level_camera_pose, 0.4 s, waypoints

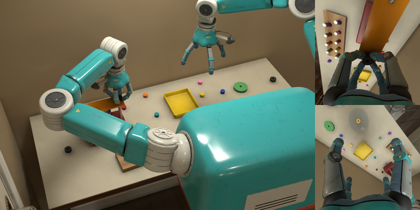R 155 925 1142, 0 100 0, -96 0 -28, 126, tips 0 -73 123, 72 0 123, 0 72 123, -72 0 123. L -141 1058 1086, 1 100 -1, -100 1 9, 19, tips 0 16 122, 16 0 122, 0 -16 122, -17 0 122. Base. Camera 1230, 0 71 70, 100 0 0
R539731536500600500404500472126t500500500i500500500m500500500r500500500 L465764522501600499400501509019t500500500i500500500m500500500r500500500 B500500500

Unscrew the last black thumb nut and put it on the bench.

R539731535500600500404500472126 L465764522501600500410501457023t500502500i502500500m500497500r497500500
